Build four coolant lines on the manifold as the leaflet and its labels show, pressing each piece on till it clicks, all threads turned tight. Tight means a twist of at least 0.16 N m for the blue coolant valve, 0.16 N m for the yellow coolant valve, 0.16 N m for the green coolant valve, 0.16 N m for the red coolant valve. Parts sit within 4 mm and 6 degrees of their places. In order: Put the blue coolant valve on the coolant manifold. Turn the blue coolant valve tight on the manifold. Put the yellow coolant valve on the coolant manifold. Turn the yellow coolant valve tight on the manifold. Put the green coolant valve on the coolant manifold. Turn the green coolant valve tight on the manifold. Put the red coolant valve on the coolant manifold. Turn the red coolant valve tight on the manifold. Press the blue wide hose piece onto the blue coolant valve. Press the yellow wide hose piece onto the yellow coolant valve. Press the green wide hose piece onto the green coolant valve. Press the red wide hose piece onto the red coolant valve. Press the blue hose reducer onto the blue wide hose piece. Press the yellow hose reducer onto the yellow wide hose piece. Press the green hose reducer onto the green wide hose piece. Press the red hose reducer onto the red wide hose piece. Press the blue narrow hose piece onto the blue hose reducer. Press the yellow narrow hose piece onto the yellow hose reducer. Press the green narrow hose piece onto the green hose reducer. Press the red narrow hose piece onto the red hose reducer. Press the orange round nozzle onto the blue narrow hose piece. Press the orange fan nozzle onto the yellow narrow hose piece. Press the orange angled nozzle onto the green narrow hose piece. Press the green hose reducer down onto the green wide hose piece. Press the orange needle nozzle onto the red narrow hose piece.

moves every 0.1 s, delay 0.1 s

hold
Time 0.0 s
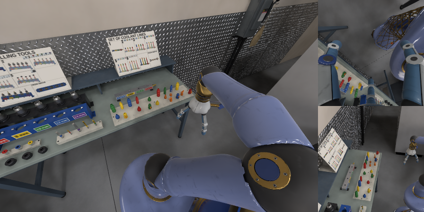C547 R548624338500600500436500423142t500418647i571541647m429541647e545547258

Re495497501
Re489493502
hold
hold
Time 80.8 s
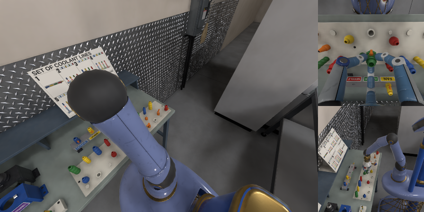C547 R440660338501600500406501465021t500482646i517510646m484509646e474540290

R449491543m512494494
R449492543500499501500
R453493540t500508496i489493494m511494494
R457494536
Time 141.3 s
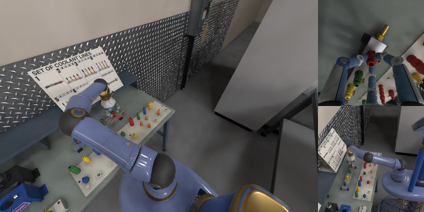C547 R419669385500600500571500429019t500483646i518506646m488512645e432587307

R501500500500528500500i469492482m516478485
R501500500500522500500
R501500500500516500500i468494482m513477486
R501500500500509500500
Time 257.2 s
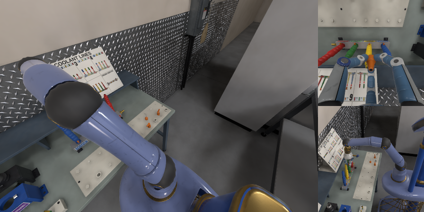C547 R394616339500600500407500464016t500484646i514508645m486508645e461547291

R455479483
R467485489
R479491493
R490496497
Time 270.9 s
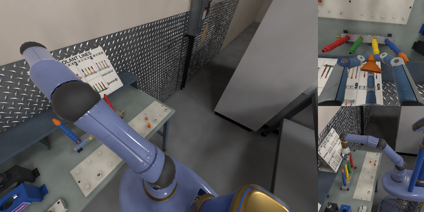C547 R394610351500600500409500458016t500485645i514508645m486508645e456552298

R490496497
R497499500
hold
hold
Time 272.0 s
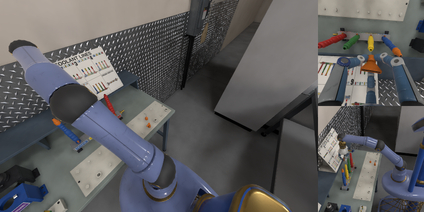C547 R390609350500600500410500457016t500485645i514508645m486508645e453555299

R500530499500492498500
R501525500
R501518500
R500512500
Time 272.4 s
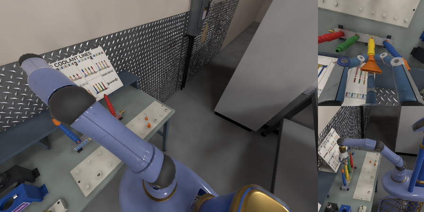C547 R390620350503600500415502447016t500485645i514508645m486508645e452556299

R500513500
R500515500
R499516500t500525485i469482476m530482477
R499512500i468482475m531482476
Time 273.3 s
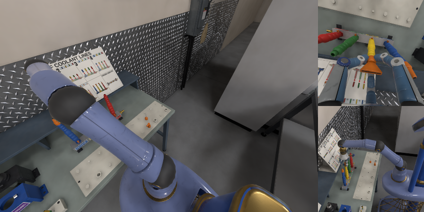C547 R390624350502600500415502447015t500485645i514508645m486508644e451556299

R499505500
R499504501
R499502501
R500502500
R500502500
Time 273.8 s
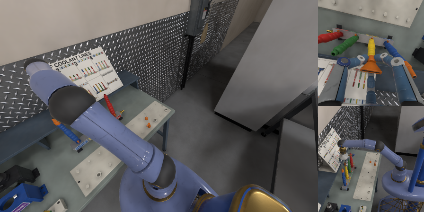C547 R390624350503600500415502447015t500485645i514508645m486508645e451556299

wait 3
R499501500t500521488i474485482m526486482
Rt500515493i481489489m519489489
R500500500t500510495i486492493m513493493
R500499500t500508497i490494495m510495496
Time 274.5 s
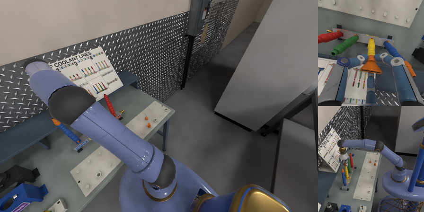C547 R390624350503600500415502447016t500484646i514508645m486508645e451556299

R500498500t500506497i492495496m508496497
R500497500t500505498i494496497m506497498
Rt500504498i495497498m505498498
R500497500t500503499i496497498m504498498
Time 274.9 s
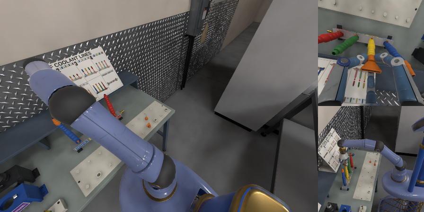C547 R390623350503600500415502447018t500483646i515509646m485508646e452556299

Ri496498498
Rt500503499i497498499m503499499
Rt500503499
Rm502499499
Rt500502499i497498498
hold
Ri498499499m502499499
Rt500501500i499500500m501500500
R500498500t500499500i501500500m499500500
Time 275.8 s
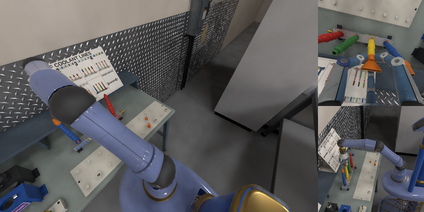C547 R390623350503600500415502447020t500483647i516509647m485509646e452556299

Ri501501500m499501500
Rt500498500i502501500m498501500
Rt500497500i502501500m497502500
Rt500494500i505503500m495503500
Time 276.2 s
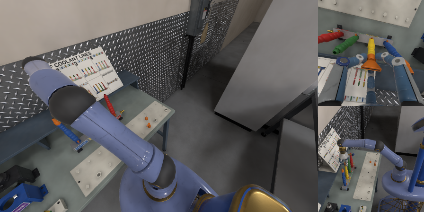C547 R390622350503600500415502447024t500481647i518510647m483510647e452556299

Rt500490500i508505500m492505500
Ri507504500
hold
hold
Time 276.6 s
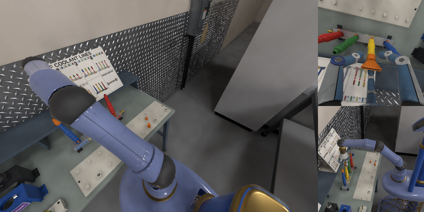C547 R390622350503600500415502447041t500471647i525514647m476514647e452556299

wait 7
R501499500
R501491500
R501481500t500501500i498499500m501499500
R501465500i499499500
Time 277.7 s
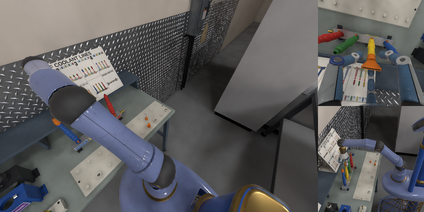C547 R390621350503600500415502447044t500470647i526515647m475515647e452556299

R506456501
R526470504e516486495
R547495508t500499500i501501500m499501500e530474487
R558517508
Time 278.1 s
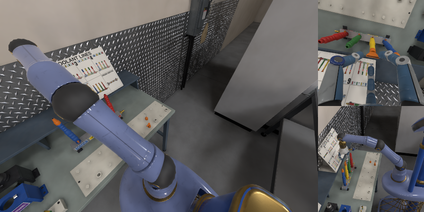C547 R394607351503600500415502447041t500471647i525514647m476514647e455553299

R557530509500500500500t500501500i499500500m499500500
R555536509t500501500i499499500m501500500
R556537509
R557538508500501500500m501500500
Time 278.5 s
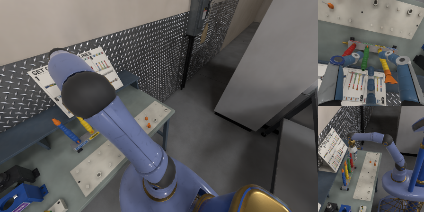C547 R417618355502600500415501447042t500471647i525514647m475515647e470543295

R555537508
R555537508
R556537509
R556537509501500500500
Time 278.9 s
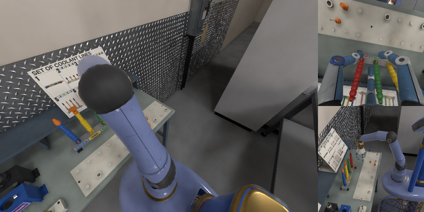C547 R441634358501600499415501448041t500471647i524514647m476515647e479539295

R555537509
R555537509500501500500
R554537509500501500500
R552535508e498507520
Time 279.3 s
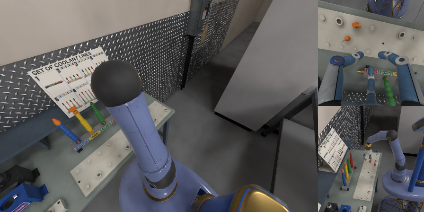C547 R464650362501600499414500448041t500471647i524514647m476515647e483539299

R547531507
R535524505501500500500
R522515504
R511507502
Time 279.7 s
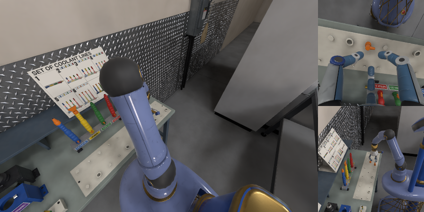C547 R483663365500600499414500449041t500471647i524514647m476515647e483542308

hold
hold
hold
hold
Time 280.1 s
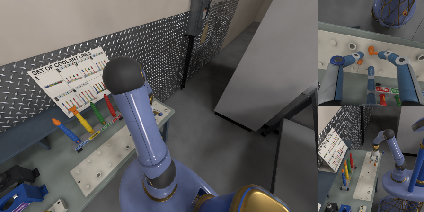C547 R486665366500600500414500449041t500471647i524514647m476515647e483543310

R499507500
R499517500
R499529500
R499535500t500503500i497498500m502498500
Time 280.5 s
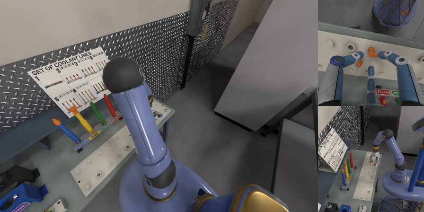C547 R486669366500600500414500449041t500471647i524514647m476515647e482544312

R500530500t500509500i492496500m507495500
R500520500t500513500i489494500m510494500
R500510500t500504499i497499499m503498499
Rt500509496i488493494m511494495
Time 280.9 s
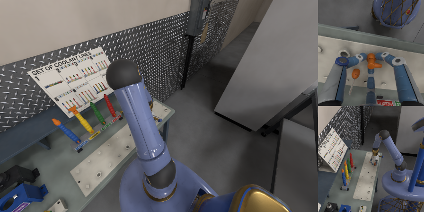C547 R486681366501600500414501449023t500482647i517510647m482510647e479550321

Rt500517491i478487486m522488487
Rt500525486i469482478m530483479
Rt500527484i468481475m532482475
Rm532482475
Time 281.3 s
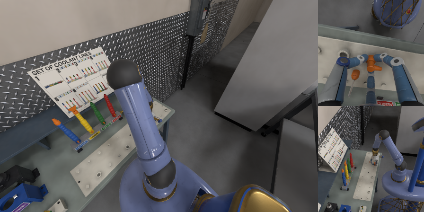C547 R486681366501600500414501449016t500484645i513508645m486508645e479550321

hold
Ri468481474
R500499500
R500493500
R500484500
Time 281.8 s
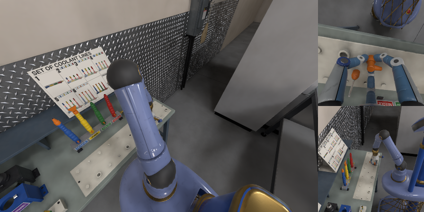C547 R486681366501600500414501449015t500485645i513508645m486508645e480550321

R500471499
R499459500e506483470
R494450500e509481464
R486446500e511482464
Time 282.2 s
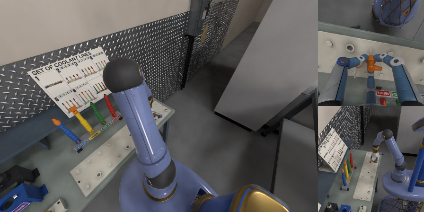C547 R485667366500600501414500449015t500485645i513508645m486508645e482545313

R471450501
R457459501
R448465502499501500500
R446467501
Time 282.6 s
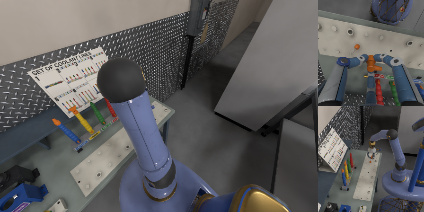C547 R472648366500600501414500449015t500485645i513508645m486508645e485539300

R446468501
R445469501500500500500
R445469501
R445468501
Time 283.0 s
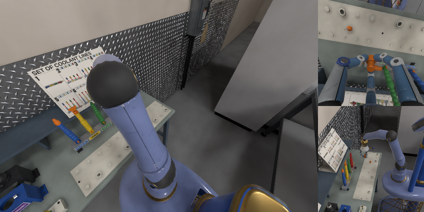C547 R450635366501600501414501449015t500485645i513508645m486508645e481540298

R445468501
R445469501
R445470501
R446470501e469518509
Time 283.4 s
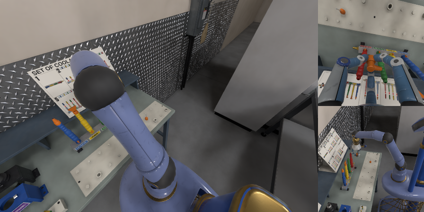C547 R427621367501600501414501449015t500485645i513508645m486508645e472543299

R449472501
R456476501500501501500
R468482501
R479489500
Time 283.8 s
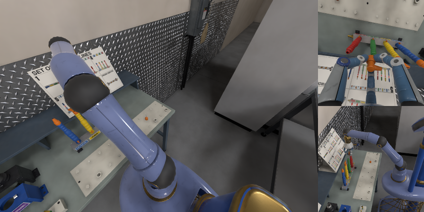C547 R408610367501600501413501450015t500485645i513508645m486508645e461551303

R490495500
hold
hold
hold
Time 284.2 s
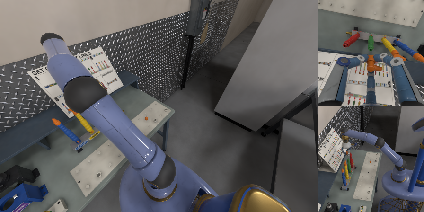C547 R404608367500600501413500450015t500485645i513508645m486508645e457554306

hold
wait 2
R500508500499498499500
R500517500499495498500
R500527500499495498500
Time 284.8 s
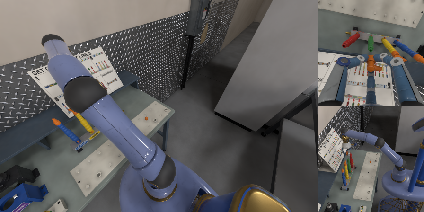C547 R404610367501600500414501448015t500485645i513508645m486508645e457554306

R500531500500497498500
R500526500500498499500
R500518500
R500512500
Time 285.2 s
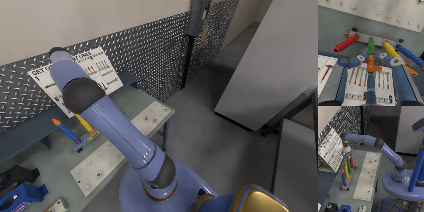C547 R404621367503600499417502444015t500485645i513508645m486508645e456555306

R500512500
R499515500
R499516500
R500512500
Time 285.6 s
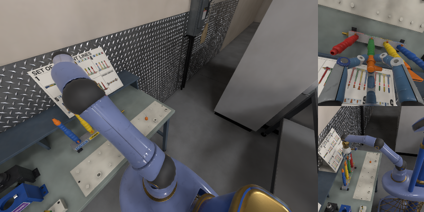C547 R404624367502600500417502444015t500485645i513508645m486508644e455555306

R499512500
hold
hold
R499508501
R499505501
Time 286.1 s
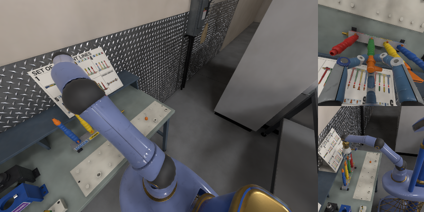C547 R404624367502600500417502444015t500485645i513507644m486508644e455555306

R499504501
R500502501
hold
R500502500
hold
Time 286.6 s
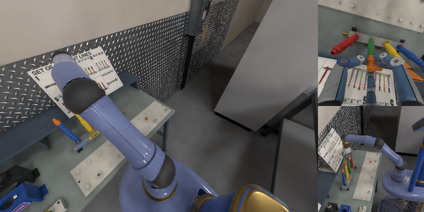C547 R404624367503600500417502444015t500485645i513507645m486508644e455555306

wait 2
R499501501t500521488i473485481m526485482
Rt500516492i480488488m520489489
R500500500t500511495i485492492m514492493
R500499500t500508497i489494495m511494495
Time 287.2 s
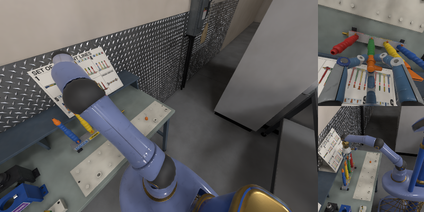C547 R404624367503600500417502444016t500484645i514508645m486508645e455555306

R500498500t500506497i491495496m508495496
R500497500t500505498i493496497m507496497
R500497500t500504498i494497497m506497498
Rt500504499i495497498m505498499
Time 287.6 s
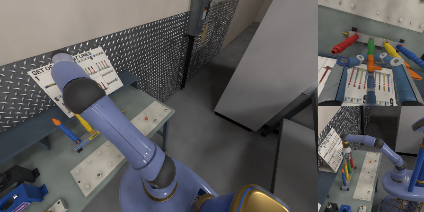C547 R404623367503600500417502444018t500483646i514508646m485508646e456555306

R500499500t500503499i496498498m504498498
Rm504498498
Rt500503499i497498499
Rm503499499
Rt500502499
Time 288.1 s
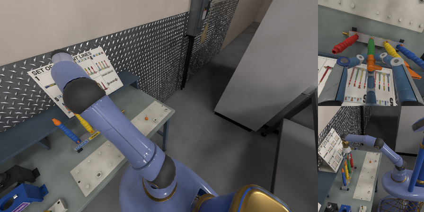C547 R404623367503600500417502444019t500482647i515508646m485509646e456555306

hold
hold
R500501500
R500502500i497498499
hold
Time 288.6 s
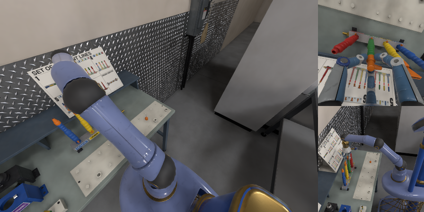C547 R404623367503600500417502444019t500482646i515508647m485509646e456555306

R500501500i498499499m502499499
Rt500501500i499500500m501500500
Rt500499500i501500500m499500500
Rt500498500i501501500m499501500
Rt500498500i502501500m498501500
Rt500497500i502502500m497502500
Rt500494500i506503500m495503500
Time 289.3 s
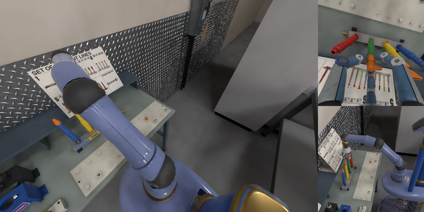C547 R404623367503600500417502444023t500480647i517509647m483510646e456555306

Rt500492500i508505500m493504500
hold
hold
hold
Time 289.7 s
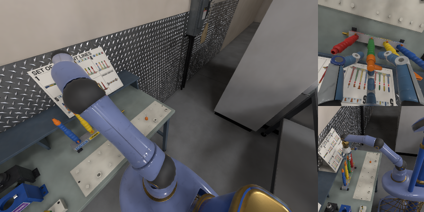C547 R404623367503600500417502444039t500472647i524514647m476514646e456555306

hold
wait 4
R501493500t500495500i504502500m496502500
R501484500
R501473499i503502500
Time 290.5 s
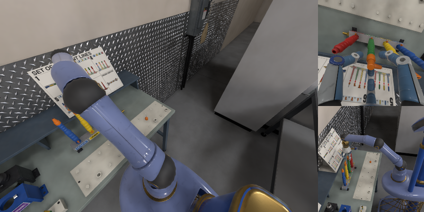C547 R404622367503600500417502444045t500469647i527515647m474515646e456555306

R503466498500501500500
R512470491498505503500
R521480484497510506500e523478483
R527494480496516509500e531473476
